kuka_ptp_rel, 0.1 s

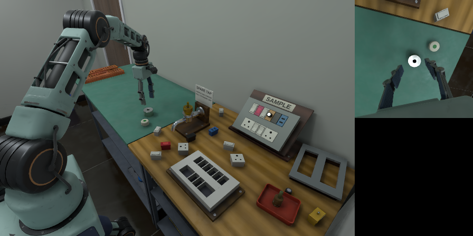R joints -39 50 4 63 -4 67 104, 511 414 111, 1 -1 -100, -88 -48 0, 72. Torso joints 335. Base. Camera 130 -399 560, 48 68 -55, 80 -60 -4

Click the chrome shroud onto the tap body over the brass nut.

PTP_REL {A1 0.36, A2 0.72, A3 0.90, A4 0.48, A5 -0.95, A6 -1.18, A7 -3.14}
